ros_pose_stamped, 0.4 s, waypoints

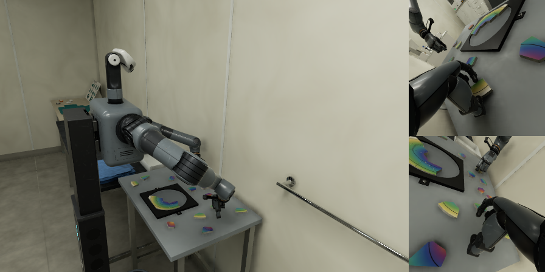R 433 -276 46, 0 0 -100, 48 88 0, 29, tips 17 15 108, 27 77 109, 6 43 74, -13 40 66. L 537 122 6, 8 -8 -99, 50 87 -3, 20, tips 17 -21 107, 26 -71 109, 6 -44 75, -13 -41 67. Base. Camera -241 -1179 854, 51 79 -34, 85 -53 4
right_pose: {position: {x: 0.4334, y: -0.2764, z: 0.0462}, orientation: {x: -0.248, y: -0.969, z: -0.002, w: 0.001}}
right_gripper: {position: 0.0287}
right_thumb: {thumb_x: 0.0173, thumb_y: 0.0150, thumb_z: 0.1080}
right_index: {index_x: 0.0267, index_y: 0.0771, index_z: 0.1094}
right_middle: {middle_x: 0.0056, middle_y: 0.0433, middle_z: 0.0743}
right_ring: {ring_x: -0.0131, ring_y: 0.0403, ring_z: 0.0663}
left_pose: {position: {x: 0.5369, y: 0.1218, z: 0.0063}, orientation: {x: 0.256, y: 0.965, z: -0.028, w: 0.050}}
left_gripper: {position: 0.0199}
left_thumb: {thumb_x: 0.0174, thumb_y: -0.0210, thumb_z: 0.1074}
left_index: {index_x: 0.0262, index_y: -0.0710, index_z: 0.1091}
left_middle: {middle_x: 0.0056, middle_y: -0.0437, middle_z: 0.0750}
left_ring: {ring_x: -0.0131, ring_y: -0.0407, ring_z: 0.0666}
base: {forward: 0.0000, left: 0.0000, turn_left: 0.000}

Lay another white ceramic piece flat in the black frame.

right_pose: {position: {x: 0.4856, y: -0.2027, z: 0.0335}, orientation: {x: -0.037, y: -0.999, z: -0.002, w: 0.002}}
right_gripper: {position: 0.0288}
right_thumb: {thumb_x: 0.0166, thumb_y: 0.0149, thumb_z: 0.1077}
right_index: {index_x: 0.0269, index_y: 0.0769, index_z: 0.1094}
right_middle: {middle_x: 0.0056, middle_y: 0.0433, middle_z: 0.0744}
right_ring: {ring_x: -0.0133, ring_y: 0.0404, ring_z: 0.0656}
left_pose: {position: {x: 0.5373, y: 0.1221, z: 0.0052}, orientation: {x: 0.255, y: 0.965, z: -0.028, w: 0.050}}
left_gripper: {position: 0.0043}
left_thumb: {thumb_x: 0.0173, thumb_y: -0.0245, thumb_z: 0.1065}
left_index: {index_x: 0.0256, index_y: -0.0668, index_z: 0.1072}
left_middle: {middle_x: 0.0056, middle_y: -0.0437, middle_z: 0.0725}
left_ring: {ring_x: -0.0132, ring_y: -0.0407, ring_z: 0.0640}
